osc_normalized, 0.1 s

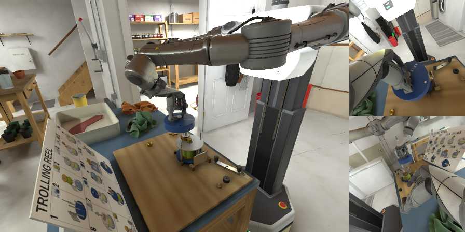R 537 -292 211, -71 41 -57, 50 87 0, 21, tips 15 24 122, 17 77 124, 7 47 80, -11 43 71. L 589 42 214, -10 14 -98, 94 34 -5, 7, tips 17 -34 122, 19 -66 124, 7 -48 68, -11 -46 60. Base. Camera 852 558 498, -39 -82 -43, -89 44 -4

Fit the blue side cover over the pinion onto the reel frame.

[0.000, 0.000, 0.000, 0.000, 0.000, 0.000, 0.59, 0.000, 0.000, 0.000, 0.000, 0.000, 0.000, 0.000, 0.000, 0.000, 0.000, 0.000, 0.000, -0.022, 0.000, 0.007, -0.001, 0.010, -0.113, 1.00, 0.000, 0.000, 0.000, 0.000, 0.000, 0.000, 0.000, 0.000, 0.000, 0.000, 0.000, 0.000, 0.000, 0.000, 0.000]
